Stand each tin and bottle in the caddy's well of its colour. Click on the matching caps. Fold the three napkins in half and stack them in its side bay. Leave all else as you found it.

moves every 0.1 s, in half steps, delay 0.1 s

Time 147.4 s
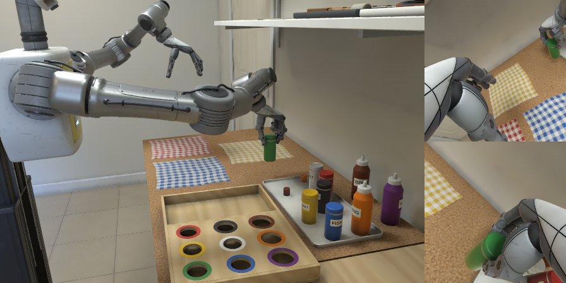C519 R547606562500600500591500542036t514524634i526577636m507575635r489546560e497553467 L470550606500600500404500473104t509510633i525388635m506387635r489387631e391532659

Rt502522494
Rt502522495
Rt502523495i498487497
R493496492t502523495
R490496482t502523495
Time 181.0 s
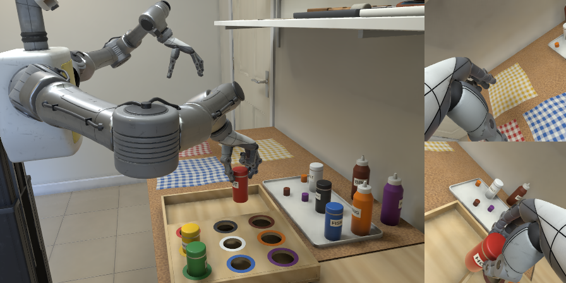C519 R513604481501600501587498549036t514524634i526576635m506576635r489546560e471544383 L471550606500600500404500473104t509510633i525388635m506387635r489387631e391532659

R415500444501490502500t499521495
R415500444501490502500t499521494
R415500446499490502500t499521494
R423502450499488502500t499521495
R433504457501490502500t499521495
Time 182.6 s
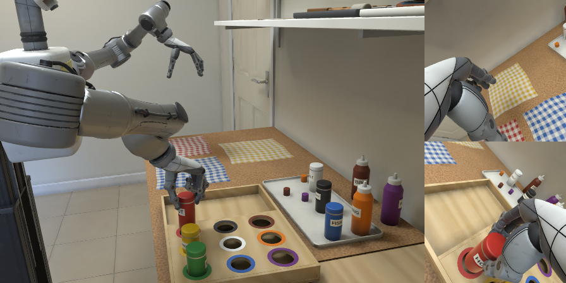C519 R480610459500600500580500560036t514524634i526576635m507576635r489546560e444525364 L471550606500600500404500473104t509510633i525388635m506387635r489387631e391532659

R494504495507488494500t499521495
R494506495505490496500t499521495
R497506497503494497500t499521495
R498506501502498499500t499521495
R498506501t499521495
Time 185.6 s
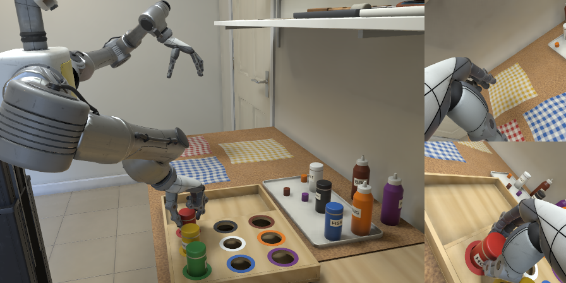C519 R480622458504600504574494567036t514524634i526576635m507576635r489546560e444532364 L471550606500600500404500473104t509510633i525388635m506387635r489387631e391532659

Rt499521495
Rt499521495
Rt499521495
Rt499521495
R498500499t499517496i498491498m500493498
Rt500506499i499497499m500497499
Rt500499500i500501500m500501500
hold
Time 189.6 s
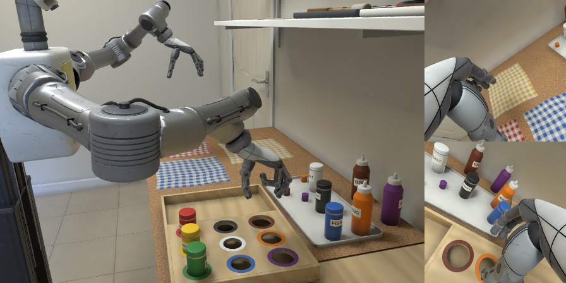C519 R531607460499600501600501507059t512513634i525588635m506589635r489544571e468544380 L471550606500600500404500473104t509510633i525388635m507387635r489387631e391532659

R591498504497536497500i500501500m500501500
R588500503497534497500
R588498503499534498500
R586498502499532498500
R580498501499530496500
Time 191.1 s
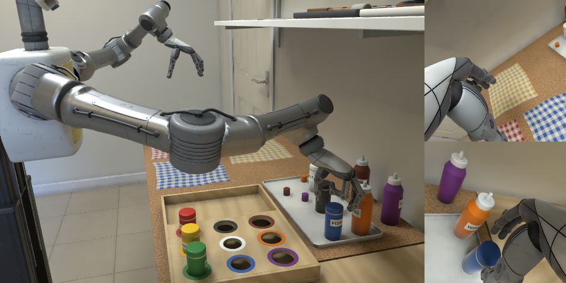C519 R576617462500600500587500451059t512513634i525588635m506589635r489544571e490555414 L471550606500600500404500473104t509510633i525388635m507387635r489387631e391532659

R498526501i500499500m500499500
R498522501
R498512499
hold
hold
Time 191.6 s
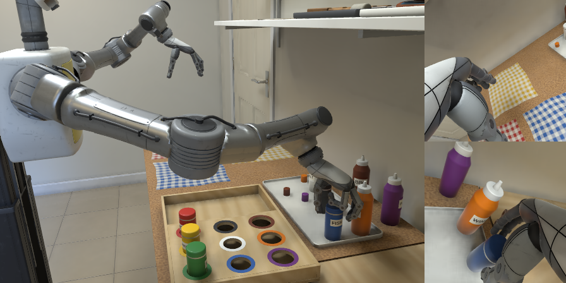C519 R576623462500600500587500451058t513513634i525588635m506588635r489544571e490558415 L471550606500600500404500473104t509510633i525388635m506387635r489387631e391532659

hold
Rt501503500i500497500m500497500
Rt501505500i500495500m500495500
Ri500495500
Rt501504500i500495500m500495500
Rt501504500i500495500m500496500
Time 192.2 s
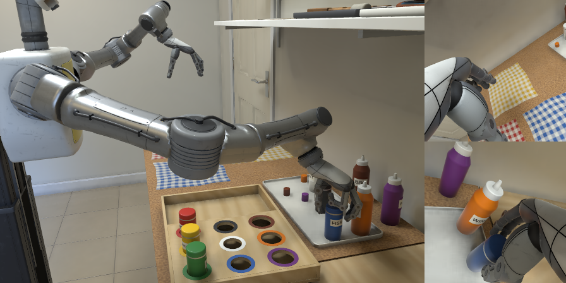C519 R576623462500600500587500451050t513517634i525583635m506583635r489544571e490558414 L471550606500600500404500473104t509510633i525388635m507387635r489387631e391532659

Ri500495500m500496500
Rt501503500i500495500m500496500
Rt501503500i500495500m501496500
Rt500499500i500495500m501496500
Rt500503500i500498500m500499500
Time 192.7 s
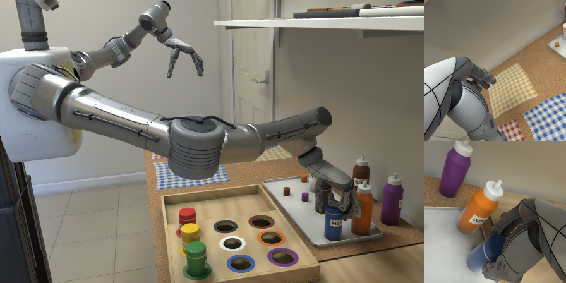C519 R576623462500600500587500451040t514521634i525576636m507578635r489544571e490558414 L471550606500600500404500473104t509510633i525388635m507387635r489387631e391532659

Rt501513498i499495498m499496498r500500498
Rt502523495i499492497m499493497r500500497
Rt502524495i499490497m500491497r500500497
Rt502523495i499488498m500489497r500500497
Rt502522495r500500497
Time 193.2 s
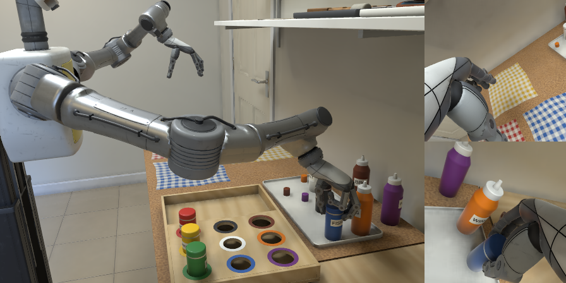C519 R576623462500600500587500451037t514523634i526575635m506577635r489544568e490558414 L471550606500600500404500473104t509510633i525388635m507387635r489387631e391532659

Rt502522495i498488497r500500497
Rt502522495r500501497
R498492499t502522495r500501497
R498482499t502522495r500501497
R498466501t502522494
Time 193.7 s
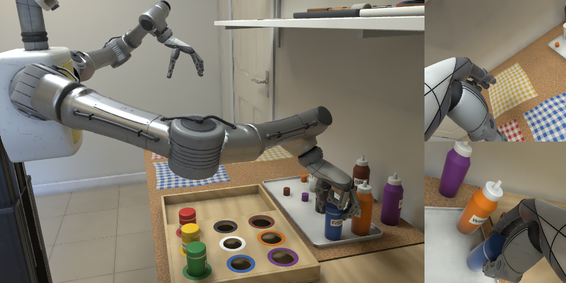C519 R576623462500600500587500451037t514523634i526575635m506576635r489545563e490558414 L471550606500600500404500473104t509510633i525388635m507387635r489387631e391532659

R498448501t502522495r500501498
R495436497t502522495
R492432494t502522495r500501499
R485444490500498500500t502523495
R477458486501494502500t502523495
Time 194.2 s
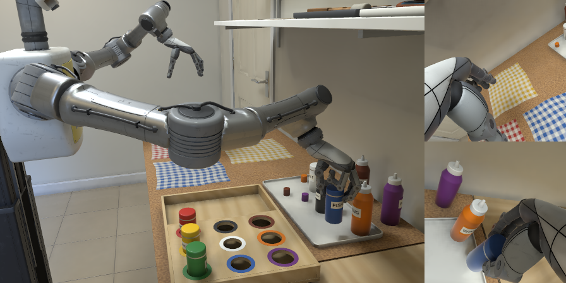C519 R575609462501600500587499451037t514523634i526575635m506576635r489546560e490552412 L471550606500600500404500473104t509510633i525388635m507387635r489387631e391532659

R468474482501490502500t502523495
R460486476500484500500t502523494
R449492467500478500500t502523494e467500443
R433496457501474502500t502523494
R421498452501472502500t501522494
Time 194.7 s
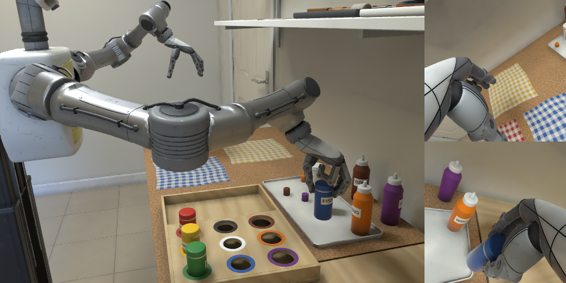C519 R565604456501600500593499463037t514523634i526575635m506576635r489546560e484548400 L471550606500600500404500473104t509510633i525388635m506387635r489387631e391532659

R414498450500472500500t501522494
R414498448501470502500t501522494
R414500448501470502500t501522495
R414500448501470502500t501522495
R414498448501470502500t501522495
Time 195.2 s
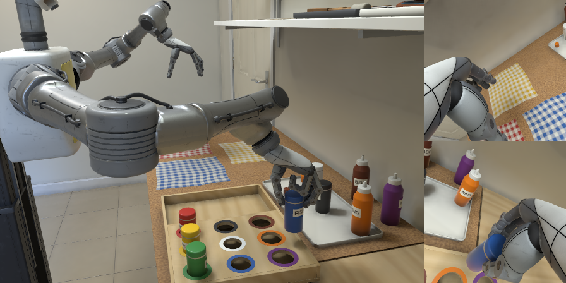C519 R543604443501600499599499489037t514523634i526575635m506576635r489546560e466541378 L471550606500600500404500473104t509510633i525388635m506387635r489387631e391532659

R414498448501470502500t501523495
R414498448502470501500t501523495
R422498454502472501500t501523495
R434498461501476502500t501523494
R450500471501480502500t501523494
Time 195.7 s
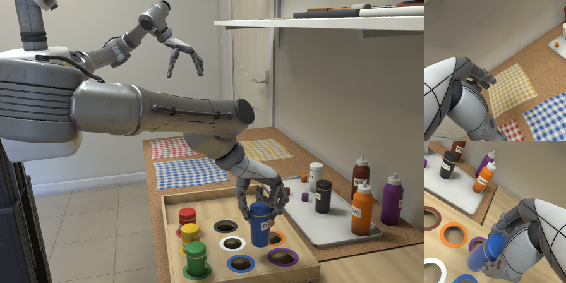C519 R522604430501600500599499516037t514523634i525575635m506576635r489546560e444524365 L471550606500600500404500473104t509510633i525388635m506387635r489387631e391532659

R465502479501482502500t501523494
R472510483501486502500t501523494
R475520485t501523494
R478526488t501523494
R486524494t501523494
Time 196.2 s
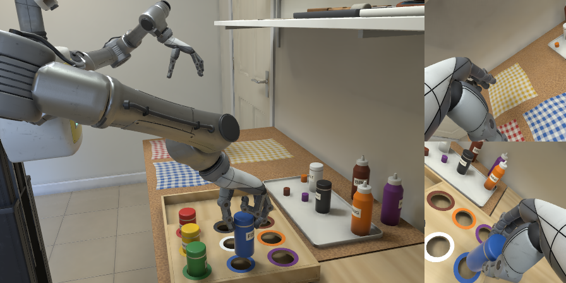C519 R513608425500600500596500527037t514523634i526575635m506576635r489546560e436515363 L471550606500600500404500473104t509510633i525388635m507387635r489387631e391532659

R493516498t501523494
Rt501523494
R498500501t501523494
Rt501523494
Rt501523494
Rt501523494
Rt501523494
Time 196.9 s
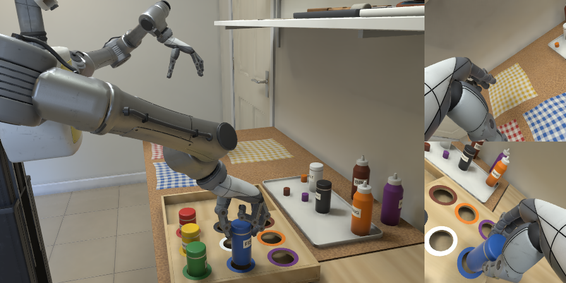C519 R512611424500600500596500527037t514523634i526575635m506576635r489546560e436517363 L471550606500600500404500473104t509510633i525388635m507387635r489387631e391532659

Rt501523494
R499498502t501523494
Rt501523494
Rt501523494
Rt501523494
Rt501523494
R496500501t501523494
R494502502t501523494
R495504504t501523494
R495504504t501523494
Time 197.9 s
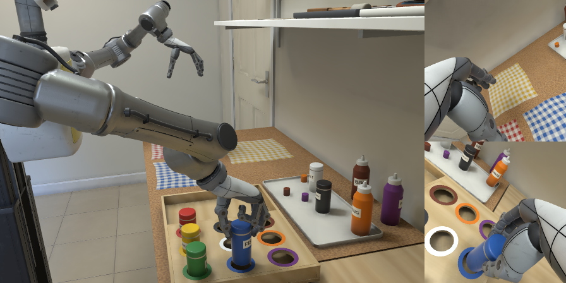C519 R512611425500600500596500527037t514523634i526575635m506576635r489546560e436517363 L471550606500600500404500473104t509510633i525388635m507387635r489387631e391532659

R494504502t501523494
R496504501t501523494
R498504501t501523494
R498506501t501523494
R498506501t501523494
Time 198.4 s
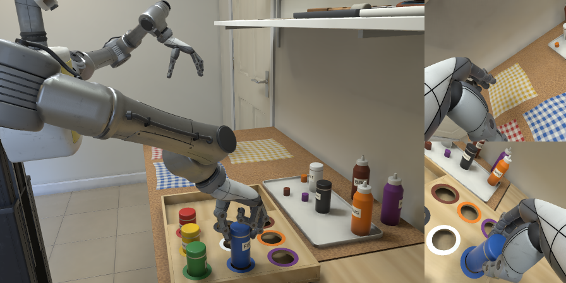C519 R512613425500600500596500527037t514523634i526575635m506576635r489546560e437518363 L471550606500600500404500473104t509510633i525388635m507387635r489387631e391532659

R496504501t501523494
R496504501t500523494
R498506501t500523494
R498508501t500523494
R498508501t500523494
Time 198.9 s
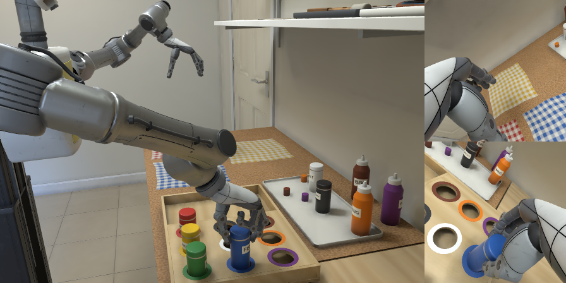C519 R512615425500600500596500527037t514523634i526575635m506576635r489546560e438520363 L471550606500600500404500473104t509510633i525388635m506387635r489387631e391532659

R498508501t500523494
R498506501t500523494i499489498
R498506499499500498500t500523494
R498508499t500523494
R498508501t500522494
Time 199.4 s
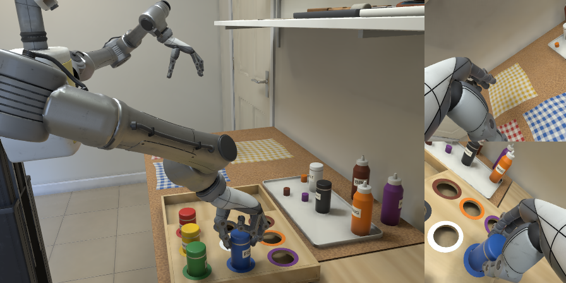C519 R512618425500600500596500527037t514523634i526575636m506576635r489546560e438522362 L471550606500600500404500473104t509510633i525388635m507387635r489387631e391532659

R498508501t500522494
R498508501t500522494
R498508501t500522494
R498506501t500522494
Rt500522494
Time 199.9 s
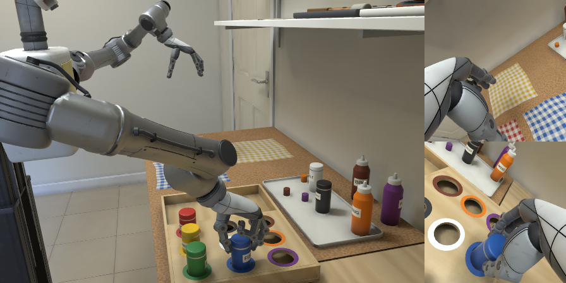C519 R512621425501600500596499527037t514523634i526575636m506576635r489546560e439524362 L471550606500600500404500473104t509510633i525388635m506387635r489387631e391532659

R496502501t500522494
R496502501t500522495
R498502501t500522495
R498502501t500522495
R498504501t500523494i498489497
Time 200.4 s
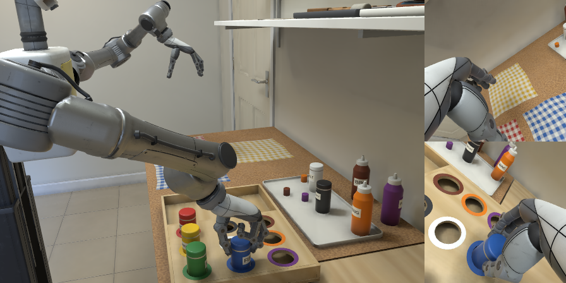C519 R512622425501600500596499527037t514523634i526575636m506576635r489546560e439525362 L471550606500600500404500473104t509510633i525388635m506387635r489387631e391532659

Rt500523494m500490497
R498506501t500523494
R498498501t500523494
Rt500523494
Rt500523494
Rt500523494
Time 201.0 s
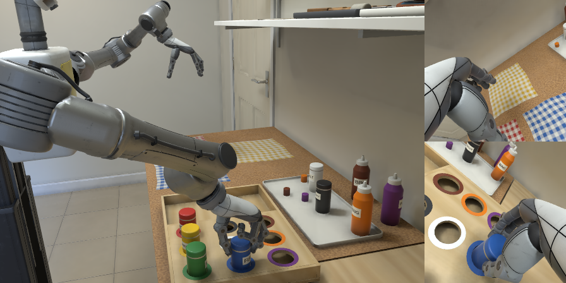C519 R512622425501600500596499527037t514523634i526575635m506576635r489546560e439525362 L471550606500600500404500473104t509510633i525388635m507387635r489387631e391532659

Rt500523494
Rt500523494
Rt500512498i499494499m500495499
Rt500499500i500499500m500499500
Ri500501500m500501500
hold
Rt500501500i500501500m500501500
Rt500499500i500501500m500501500
Rt499496500i500506500m500505500r500500501
Rt499492500i500511500m500509500r500498505
Rm500508500r500499506
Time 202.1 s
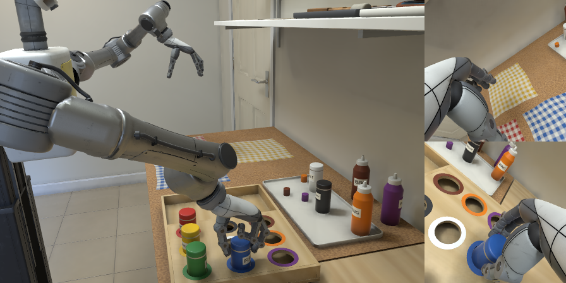C519 R512622425501600500596499527046t513518634i526580636m507581635r489546561e439525362 L471550606500600500404500473104t509510633i525388635m507387635r489387631e391532659

Rt500497500r500499506
Rr500499506
Rt500501500
Rr500499503
hold
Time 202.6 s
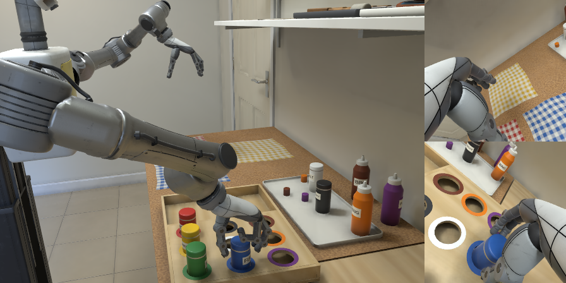C519 R512622425501600500596499527057t513514634i526587636m507587635r489543571e439525362 L471550606500600500404500473104t509510633i525388635m506387635r489387631e391532659

hold
R498488501
R498476501
R498458501
R499444502501500502500
R505444509
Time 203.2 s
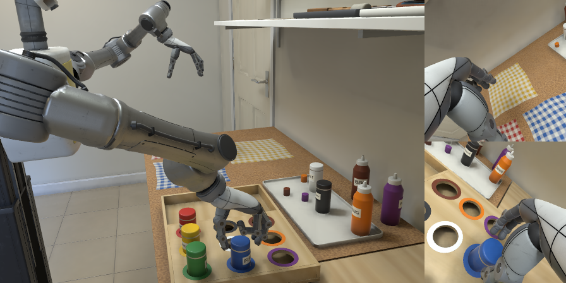C519 R512616425501600500596499527057t513514634i526587636m507587635r489543571e438522362 L471550606500600500404500473104t509510633i525388635m507387635r489387631e391532659

R513452517
R525466528
R537478539500502500500m500501500
R549490554500504500500
R557496565
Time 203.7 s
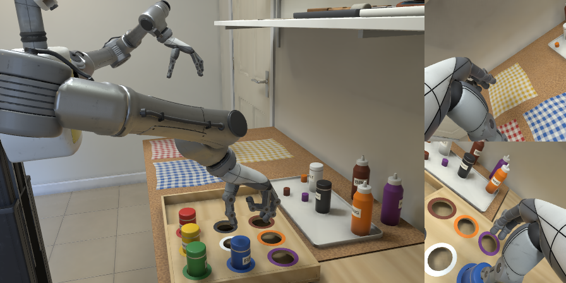C519 R518607432500600500597500526058t513514634i526587636m507588635r489543571e441521364 L471550606500600500404500473104t509510633i525388635m507387635r489387631e391532659

R562498569
R565498571499502498500t500499500i500501500
R565498572499504498500
R565498572
R565498572499502498500
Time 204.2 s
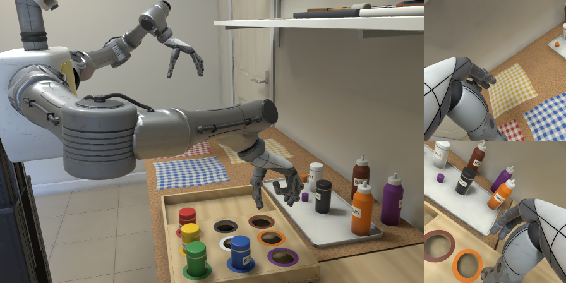C519 R536607451499600500597501524059t512513634i526588636m507588635r489543571e459539373 L471550606500600500404500473104t509510633i525388635m506387635r489387631e391532659

R565498572499502498500m500501500
R565498572501504498500
R565498572
R565498572499504498500
R565498571t500499500i500501500
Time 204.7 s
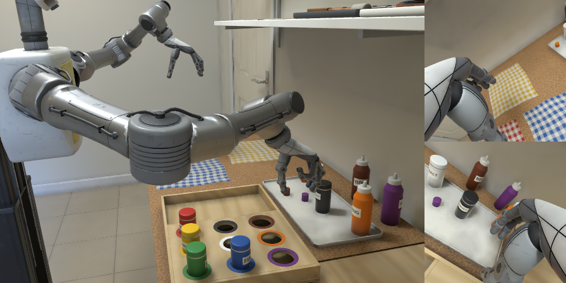C519 R554607470499600501598501521059t512513634i526588636m507589635r489543571e477549391 L471550606500600500404500473104t509510633i525388635m507387635r489387631e391532659

R565498571499502496500
R565498571501502496500
R562498567501504496500
R558500562
R549506552499502498500
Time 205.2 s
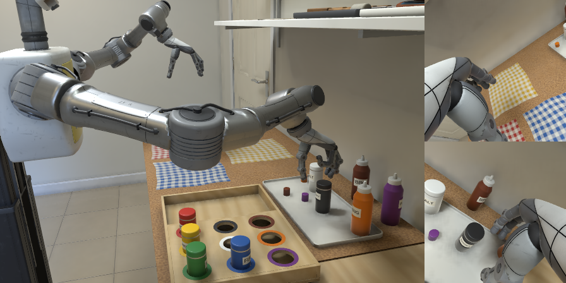C519 R572607490499600500598501519061t512512634i526589636m507589635r489543571e492553417 L471550606500600500404500473104t509510633i525388635m507387635r489387631e391532659

R537516539499502498500t500501500
R526530526
R516540512
R507542504i500499500m500499500
R500538500
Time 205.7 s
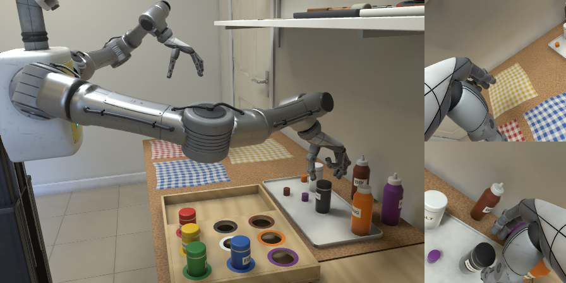C519 R579614497499600500598501518060t512513634i526589636m507589635r489543571e495555428 L471550607500600500404500473104t509510633i525388635m507387635r489387631e391532659

R499534498
R499530496
R497526497t500501500
R498522499
R498512499
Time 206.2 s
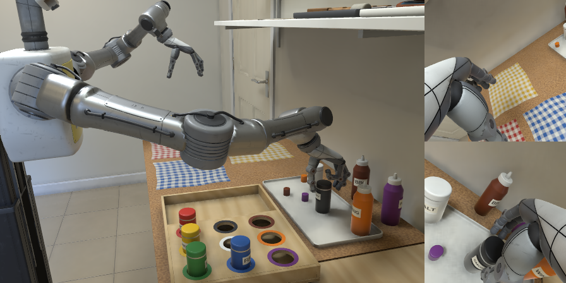C519 R579622497499600500598501518059t512513634i526588636m507588635r489543571e494560429 L471550607500600500404500473104t509510633i525388635m507387635r489387631e391532659

hold
hold
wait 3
R499498496
hold
hold
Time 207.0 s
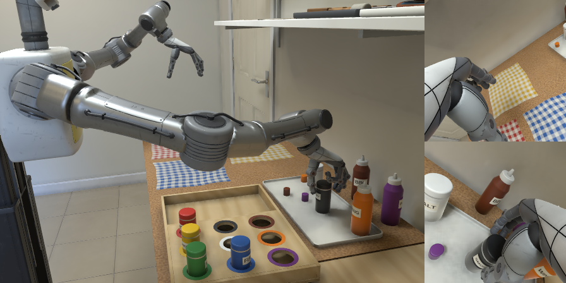C519 R579624497500600500598500518058t513514634i526588636m507588635r489543571e494560430 L471550607500600500404500473104t509510633i525388635m506387635r489387631e391532659

hold
Rt501503500i500496500m500496500
Rt501505500i500495500m500495500
Ri500495500m500495500
Rt501504500i500494500m500495500
Rt501504500i500494500m500495500
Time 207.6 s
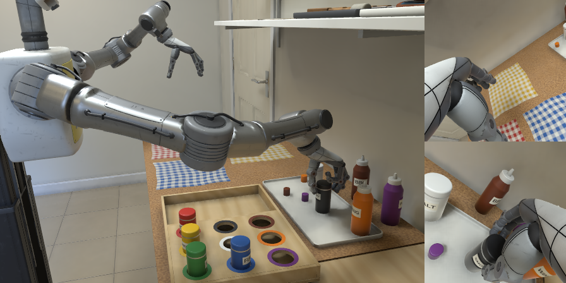C519 R579624497500600500598500518049t513518634i526583636m507583635r489543571e494560430 L471550606500600500404500473104t509510633i525388635m506387635r489387631e391532659

Ri500494500m500495500
Rt500499500i500494500m500495500
Ri500494500m500495500
Ri500499500m500495500
Rm500495500
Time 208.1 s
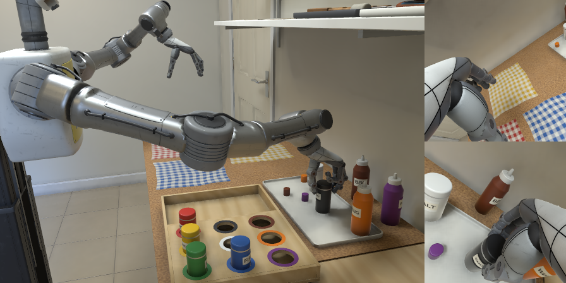C519 R579624497500600500598500518041t513518634i526574636m506575635r489543571e494560430 L471550606500600500404500473104t509510633i525388635m507387635r489387631e391532659

Rm500495500
Rt501506499i499495499m500498499
Rt501513498i499492498m500496498r500501497
Rt502519497i499490498m500494497r500500497
Rt501518497m500493497r500500497
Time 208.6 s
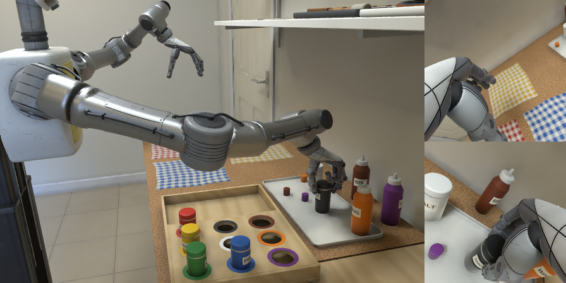C519 R579624497500600500598500518038t513519634i526573635m507572635r489544569e494560430 L471550606500600500404500473104t509510633i525388635m506387635r489387631e391532659

Rt501518497m500493497r500500497
Rt501517497r500500497
Rt501517497i498491498r500500497
Rt501517497r500501497
R498490499t501517497m500493498r500501497
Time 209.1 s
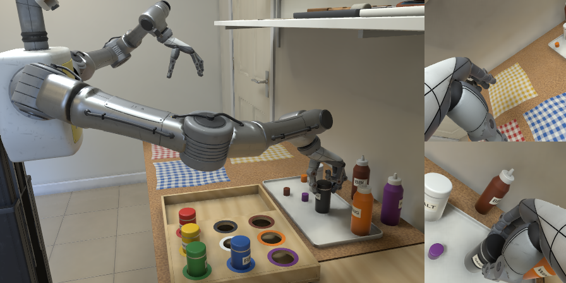C519 R579624497500600500598500518037t514520634i526573636m507572635r489544565e494560430 L471550606500600500404500473104t509510633i525388635m506387635r489387631e391532659

R498480499t501517497r500501497
R498462499t501517497
R498446499t501517497r500501498
R493434498t501518497i499490498
R489432493t501521496i499489497m500491497r500502499
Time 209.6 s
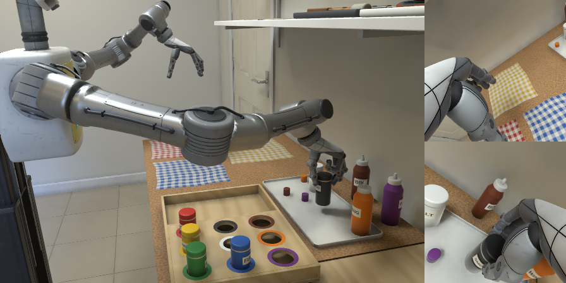C519 R579615497500600500598500518037t514520634i526573636m507572635r489545561e495557428 L471550606500600500404500473104t509510633i525388635m506387635r489387631e391532659

R478444490t501523495i498488496m500490496
R464460484500498500500t502524495i498487496e493492471
R447476476500496500500t502524495
R432488466501494502500t502524495
R417494460501494502500t502524495
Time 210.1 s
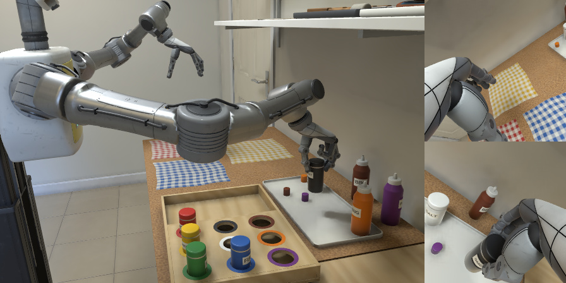C519 R570604493501600500598499520036t514520634i527573635m507572635r489547560e493552419 L471550607500600500404500473104t509510633i525388635m506387635r489387631e391532659

R408498458501494502500t502524495
R404498457501494502500t502524495
R404500457501494502500t502524495
R404500457499494502500t502524495
R404500457499494502500t502524495
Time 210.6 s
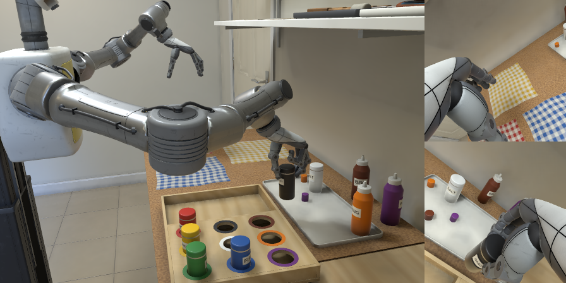C519 R544604481501600500597499525036t514520634i527573635m507572635r489547560e481548395 L471550606500600500404500473104t509510633i525388635m506387635r489387631e391532659

R406498457501494504500t502524495
R403498456501492504500t502524495
R403500456499492502500t502524495
R404500457499494502500t502524495
R411500462501494502500t502524495
